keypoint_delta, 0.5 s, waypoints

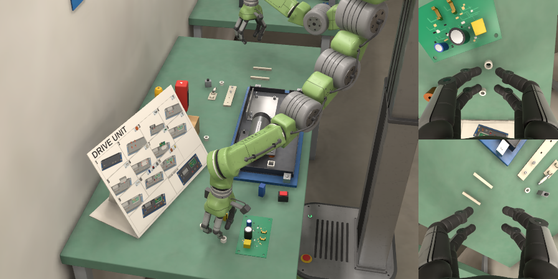R 150 1079 2102, 0 100 0, -90 0 -44, 51, tips 19 -34 147, 18 33 146, -18 33 146, -18 -33 146. L 7 1199 1146, -6 100 4, -53 1 -85, 23, tips 18 20 147, 18 -20 147, -18 -20 146, -18 20 146. Base. Camera 1246, -1 61 79, 100 2 0

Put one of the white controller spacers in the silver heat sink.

R499499500505500503497500499t500500500i500500500m500501500r500499500 L500532501497500495501500503i500500500m500500500r500500500 B500500500
